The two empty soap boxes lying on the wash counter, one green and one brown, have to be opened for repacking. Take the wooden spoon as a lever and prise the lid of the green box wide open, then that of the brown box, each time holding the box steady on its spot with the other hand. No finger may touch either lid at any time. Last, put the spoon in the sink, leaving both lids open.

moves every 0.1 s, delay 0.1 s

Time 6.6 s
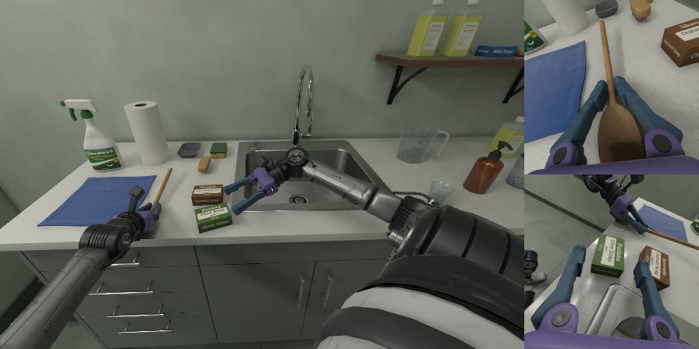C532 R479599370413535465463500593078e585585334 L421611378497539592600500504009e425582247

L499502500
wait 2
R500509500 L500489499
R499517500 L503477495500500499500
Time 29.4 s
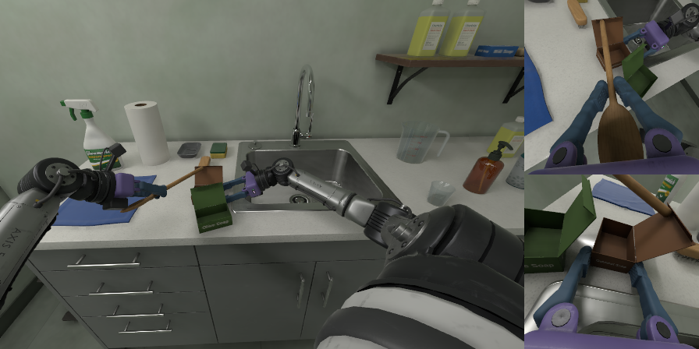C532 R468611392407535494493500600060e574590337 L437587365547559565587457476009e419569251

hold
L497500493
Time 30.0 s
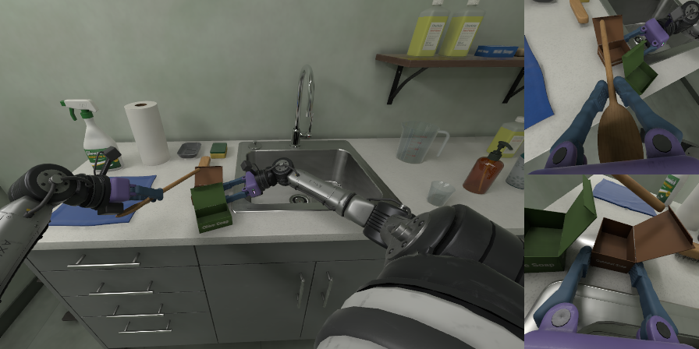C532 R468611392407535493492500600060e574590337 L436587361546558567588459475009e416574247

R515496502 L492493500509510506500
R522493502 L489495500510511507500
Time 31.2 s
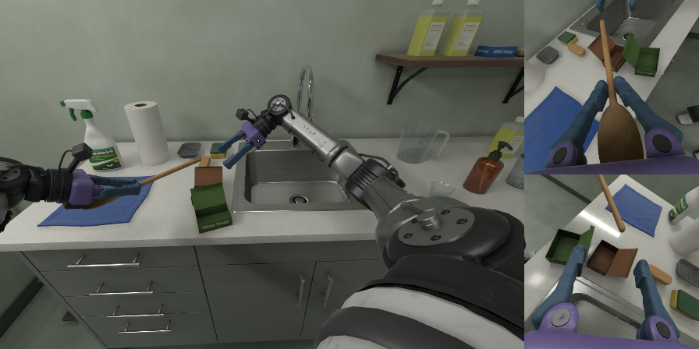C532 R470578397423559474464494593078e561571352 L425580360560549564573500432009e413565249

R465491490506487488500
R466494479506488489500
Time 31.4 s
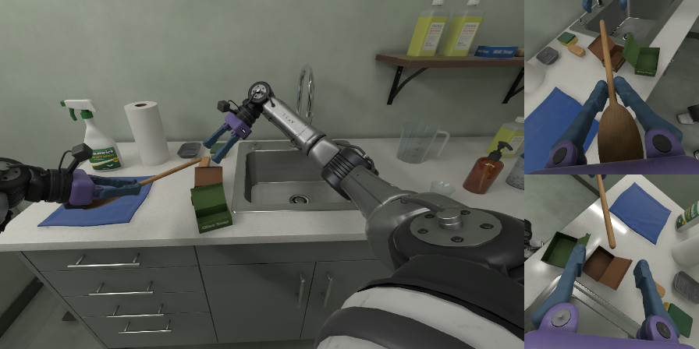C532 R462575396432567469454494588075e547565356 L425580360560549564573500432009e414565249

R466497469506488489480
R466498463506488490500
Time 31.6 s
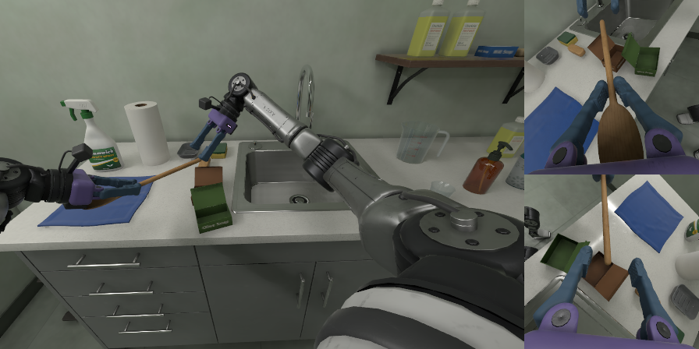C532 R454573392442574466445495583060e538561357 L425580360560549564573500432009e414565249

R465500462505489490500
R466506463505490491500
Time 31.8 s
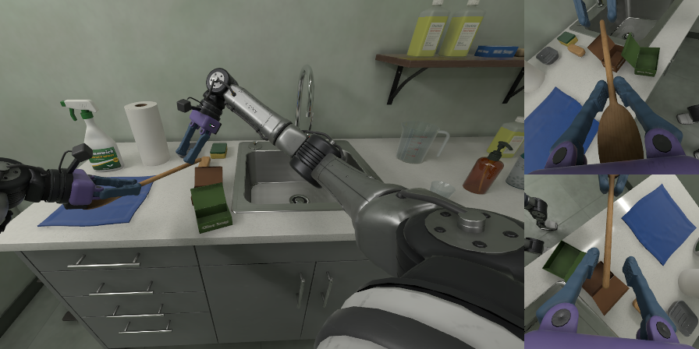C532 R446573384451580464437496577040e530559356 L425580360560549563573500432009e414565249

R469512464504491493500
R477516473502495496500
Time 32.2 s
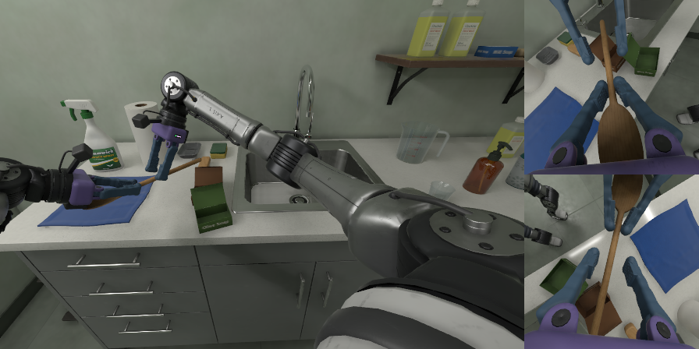C532 R433578369465586464427500569040e518558353 L425580361560549564573499432009e414565249

R498503498
hold
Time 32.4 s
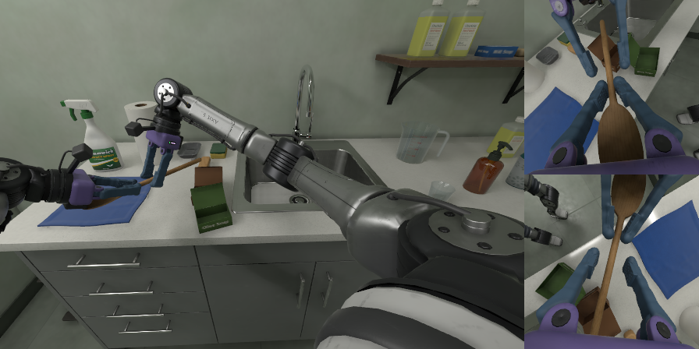C532 R431580367466587464427500568040e517559353 L425580360560549563573499432009e414565249

R501500500499500501460
hold
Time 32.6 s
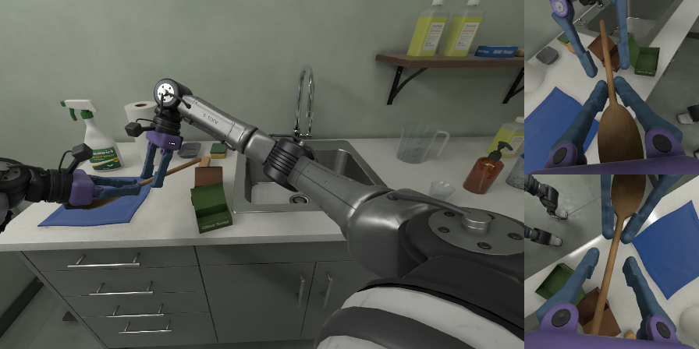C532 R431580367466587464427500568040e517559353 L425580360560549564573500432009e414565249

R500500500500500500500
hold
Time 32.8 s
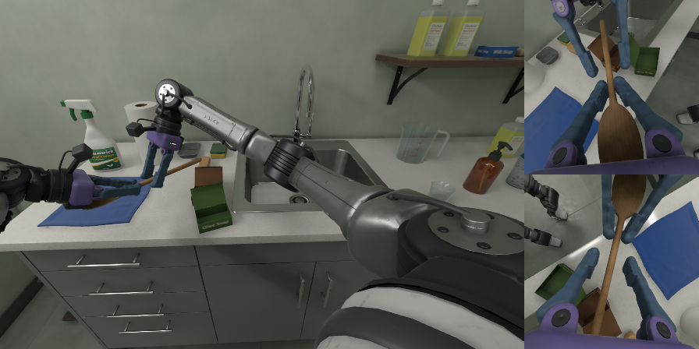C532 R431580367466586463427500568037e517560353 L425580360560549563573499432009e414565249

hold
hold
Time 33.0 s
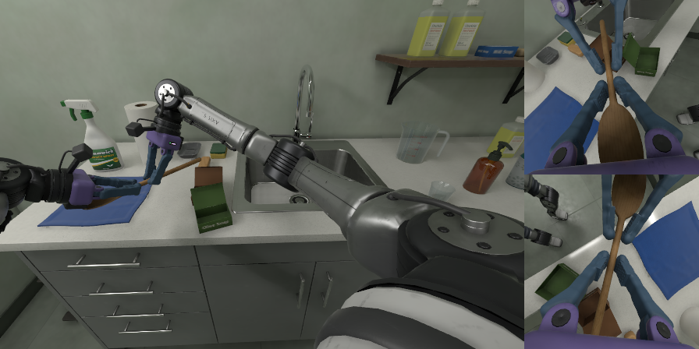C532 R431580367466587463427500568010e517560353 L425580361560549564573500432009e414565249

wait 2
L500500500500500500540
L500500500500500500540
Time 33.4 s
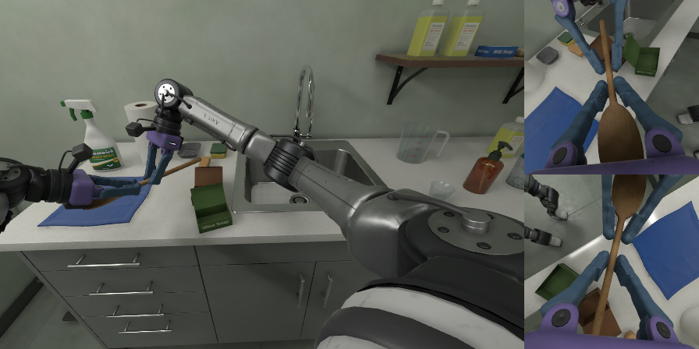C532 R431580367466587463427500568010e517560353 L425580361560549564573500432009e414565249

L500500500500500500540
L500500500500500500540
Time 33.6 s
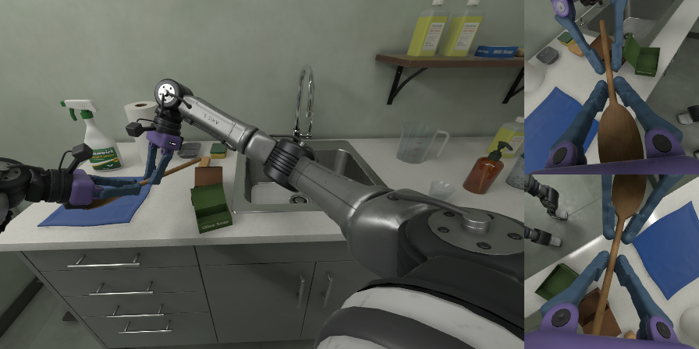C532 R431580367466587463427500568010e517560353 L425580361560549564573500432013e414565249

L500500500500500500526
hold
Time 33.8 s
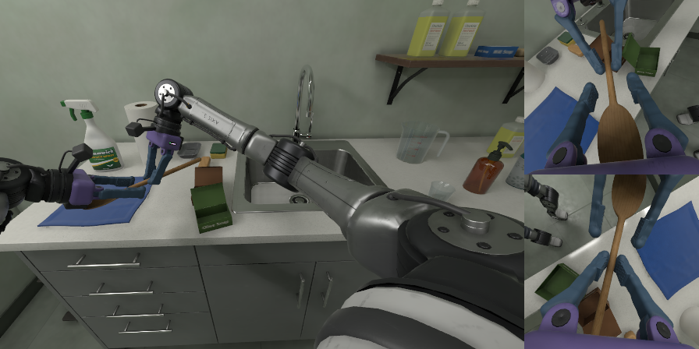C532 R431580367466587463427500568010e517560353 L425580361560549564573500432049e414565249

hold
hold
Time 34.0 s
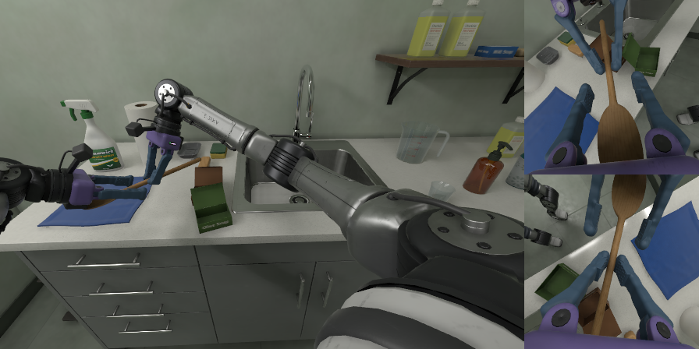C532 R431580367466587463427500568010e517560353 L425580361560549564573500432062e414565249

L497492496
L492478490
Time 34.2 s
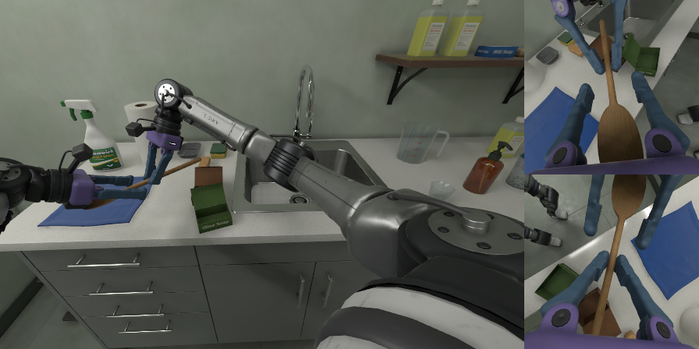C532 R431580367466587463427500568010e517560353 L425580361560549564573500432062e414565249

R506500504500503500500 L484473483
R517500511500507500500 L478478477e482505486
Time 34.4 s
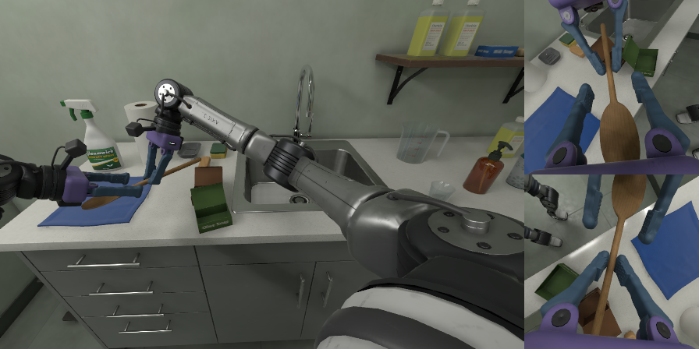C532 R431580367466586463427500568010e517560352 L424575358559549564573500432062e411565247

R529500519500510500500 L476485474
R539500525500514500500 L475488473
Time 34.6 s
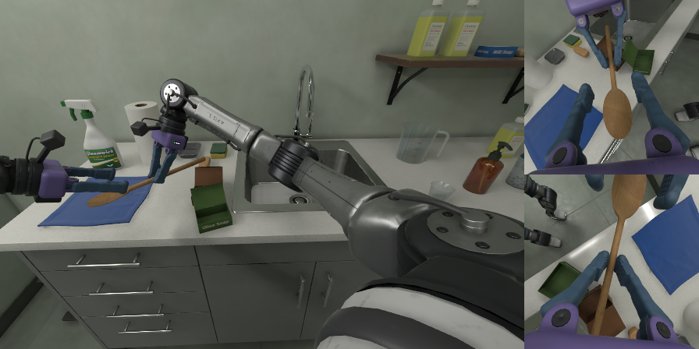C532 R435580369464587465431500572010e521561354 L419570354559549564573500432062e407565244

R543500528500516500500 L480490479
R544501528500516500500 L492495490
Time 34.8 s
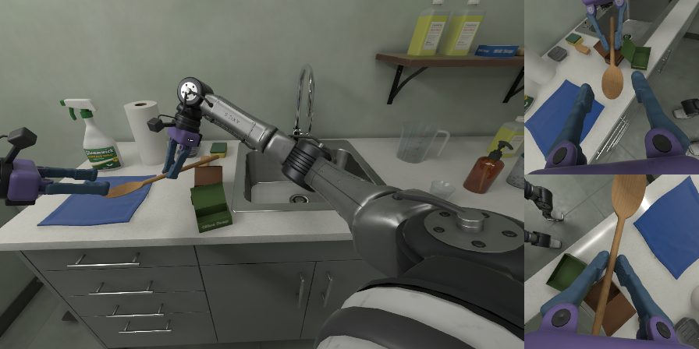C532 R443580375460587470439500579010e530562355 L413567347559549564574500432062e402567240

R545501528499516500500e542505500
R545501529499516500500
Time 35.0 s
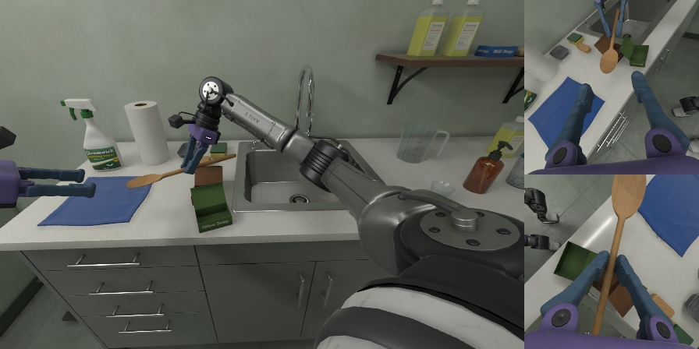C532 R453580381457587475449499586010e540563357 L411566345559549564573500432062e401567238

R544500529500516500500
R544500528500516499500
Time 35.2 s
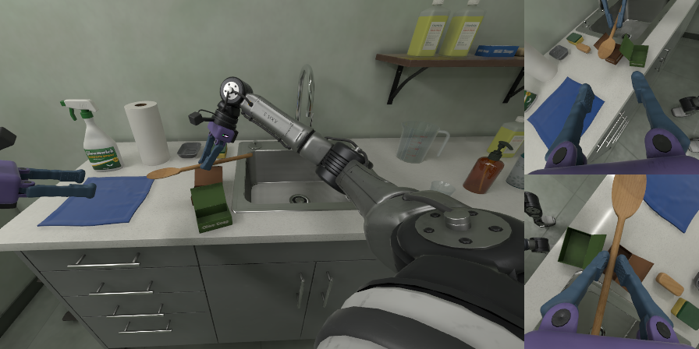C532 R463581387454586480461500592010e549564356 L411566345559549564573500432062e401567238

R545501528500516499500
R545500528500516500500 L500500500500500501500
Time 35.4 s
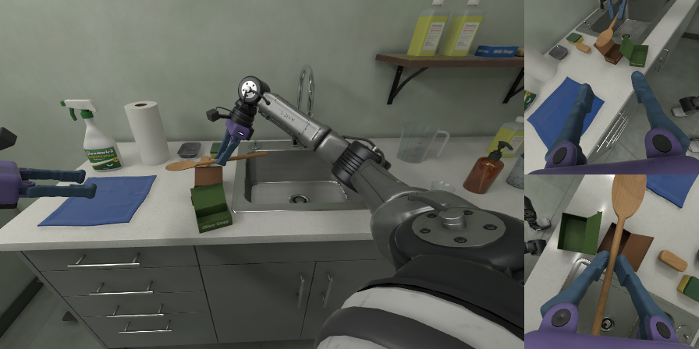C532 R473581394452587486473500596010e558563355 L411566345560549564573499432062e401567238

R544500528500517500500
R544500529500517500500
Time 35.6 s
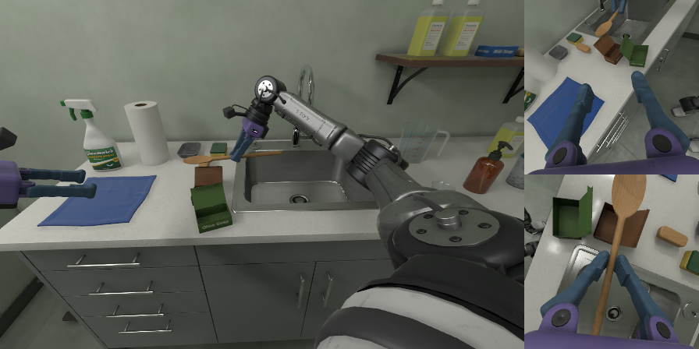C532 R483581400450587492485500599010e566561354 L411566345559549564573500432062e401567238

R545503529500516500500
R545507528500516500500
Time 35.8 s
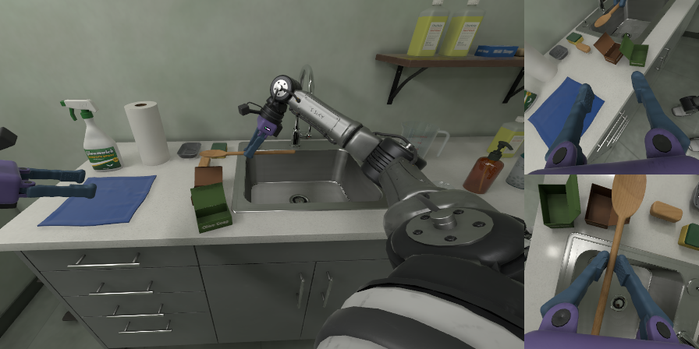C532 R493581406450586499498500600010e573559352 L411566345559549564573500432062e401567238

R541515526500515500500
R536526524500513499500
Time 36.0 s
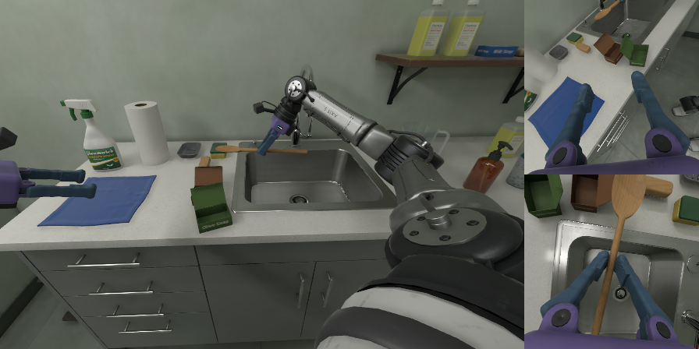C532 R503582413450586505511500599010e579557350 L411566345559549564573500432062e401567238

R533535521500512499500
R530539519501512500500
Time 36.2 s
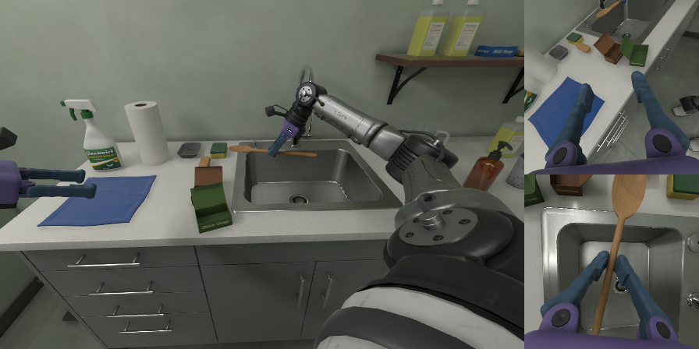C532 R512588418451587510521501598010e583556348 L411566345559549564573500432062e401567238

R527536516501510500500
R522529513500508500500
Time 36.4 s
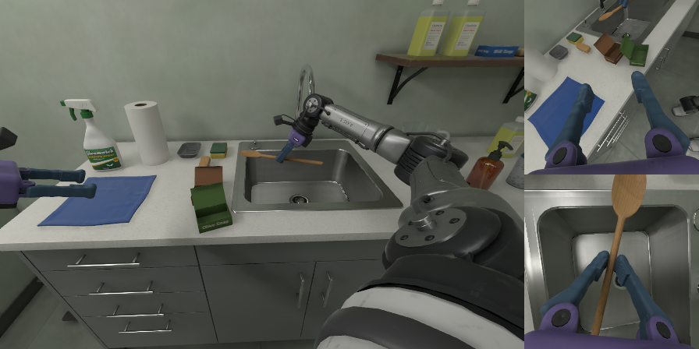C532 R518597422452586515530500595010e586556346 L411566345559549564573500432062e401567238

R514519509500505500500
R506508504
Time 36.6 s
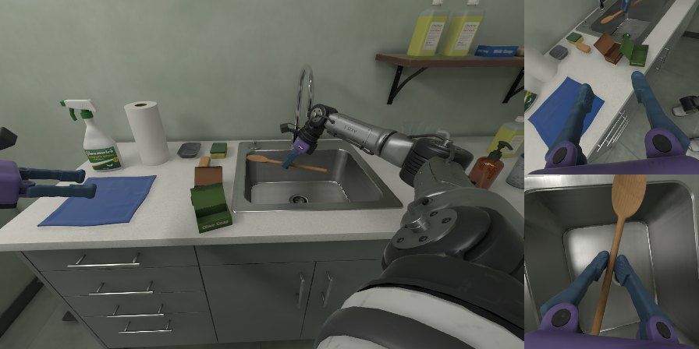C532 R524603425453586518536501593010e588556345 L411566345559549564573500432062e401567238

hold
hold
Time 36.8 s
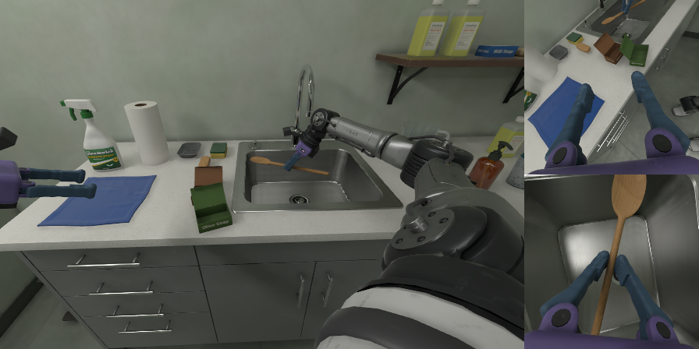C532 R525606426453586519537500593010e588557345 L411566345559549564573500432062e401567238

hold
R509508505500501500500
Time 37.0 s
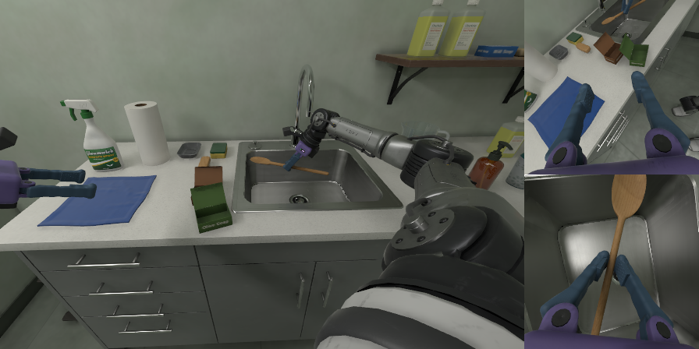C532 R525605426453586519537500593010e588557345 L411566345559549564573500432062e401567238

R518519511500502500500
R519532512500503500500
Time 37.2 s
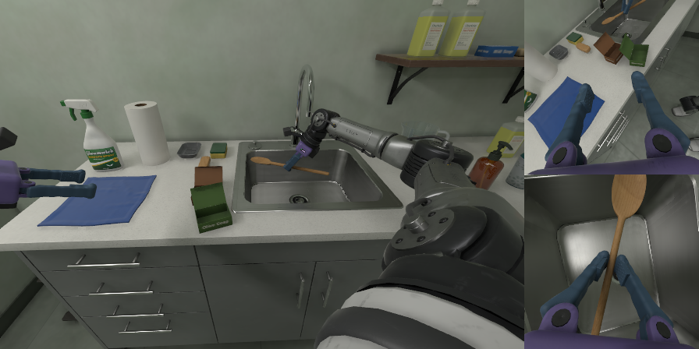C532 R527607427454587519538500593010e588557345 L411566345559549564573500432062e401567238

R516542510500504500500
R509548506500504500500
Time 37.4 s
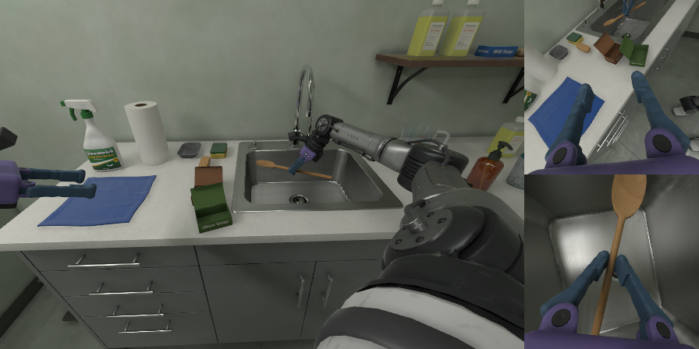C532 R531614430454586520540500592010e586559345 L411566345559549564573500432062e401567238

R503551502501503499500
R500552501501503499500
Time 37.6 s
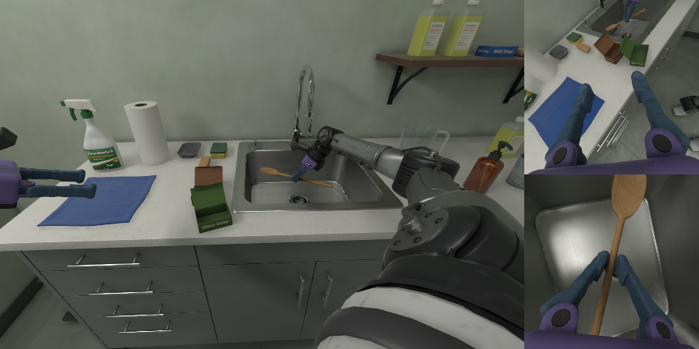C532 R534624431454586521542501591010e584564345 L411566345559549564573500432062e401567238

R500550500500503500500
R500541500500503500500
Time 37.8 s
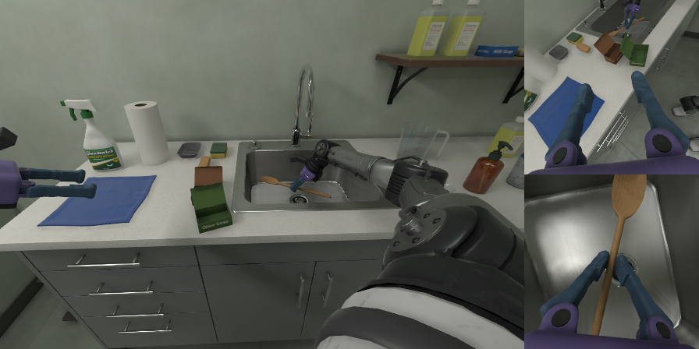C532 R534636432455587522544500590010e581569345 L411566345559549564573500432062e401567238

R500529500
R500520500
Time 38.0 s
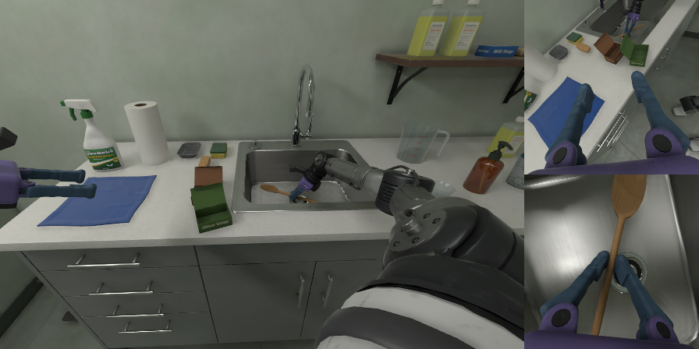C532 R534646431455586523546501589010e577574345 L411566345559550564573500432062e401567238

R500516500
R501512500
